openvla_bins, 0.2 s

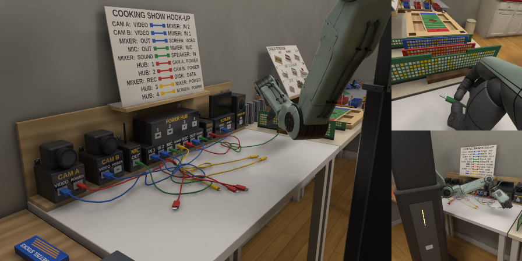R 351 -10 1399, -13 75 65, 98 -2 22, 0, tips 22 44 128, 25 65 131, 8 54 75, -14 52 67. Base. Camera 426, -1 -96 -27

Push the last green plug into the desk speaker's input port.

117 123 145 126 88 117 1 128 128 128 128 128 128 128 128 128 128 128 128 128 128 128
